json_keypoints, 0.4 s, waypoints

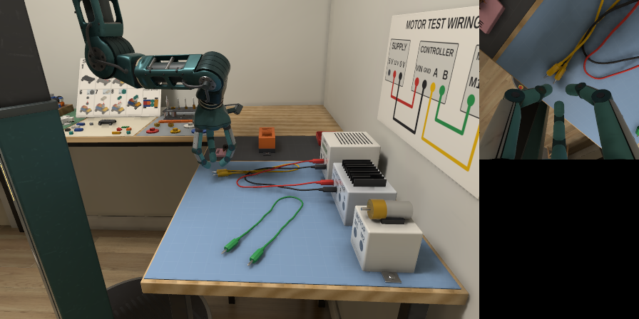R 239 -197 55, 0 0 -100, -50 -86 0, 27, tips 0 -22 153, 19 11 152, -19 11 153. Base. Camera -211 -781 364, 63 68 -39, 72 -69 -3
{"arm": {"points": [239.6, -196.8, 174.5, 251.1, -176.9, 54.4, 227.5, -217.4, 54.6], "thumb": [0.0, -21.9, 152.6], "index": [18.6, 10.7, 152.4], "middle": [-18.9, 10.9, 152.9]}, "base": [0.0, 0.0, 0.000]}

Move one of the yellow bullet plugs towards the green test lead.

{"arm": {"points": [229.7, -185.5, 137.9, 242.3, -166.8, 17.8, 216.7, -206.1, 18.1], "thumb": [0.0, -22.0, 152.6], "index": [18.4, 11.1, 152.8], "middle": [-19.2, 10.6, 152.8]}}
